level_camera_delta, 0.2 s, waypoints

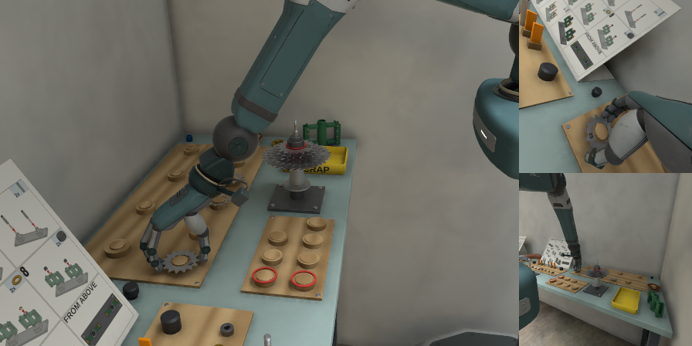R -167 515 730, -1 100 0, -98 -1 -19, 62, tips 15 7 124, 24 84 126, 7 84 125. Base. Camera 533, -2 44 90, 100 5 0

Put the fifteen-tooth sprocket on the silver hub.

R500493500500500500485t500505500i500499500m500497500 B500500500
